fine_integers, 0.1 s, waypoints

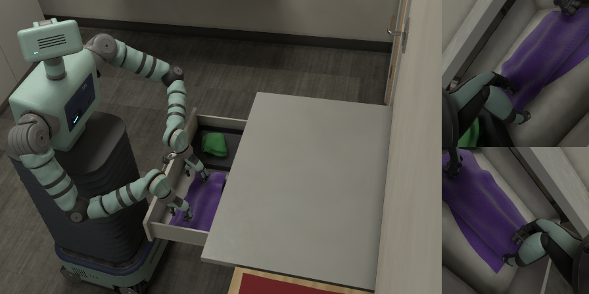R 482 -120 700, -25 -3 -97, 96 10 -25, 30, tips 13 18 105, 18 61 105, 4 61 106. L 463 78 681, -18 1 -98, -98 5 18, 48, tips 12 -10 104, 17 -71 106, 4 -71 106. Base. Camera 1181 -1142 2320, -30 62 -73, 94 34 -10
48249,-11977,69983,-19881,-21975,2774,2991,1264,1806,10487,1790,6060,10546,367,6054,10550,46335,7823,68105,20763,-21795,-1986,4780,1229,-1047,10394,1742,-7065,10585,362,-7108,10570,0,0,0

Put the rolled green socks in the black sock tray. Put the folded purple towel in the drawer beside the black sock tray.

48203,-11975,70026,-19815,-22042,2774,2940,1278,1783,10489,1787,6065,10544,370,6060,10547,45686,7759,71269,20813,-21840,-1872,4453,1238,-1133,10499,1754,-6815,10524,345,-6820,10480,-75,-57,7
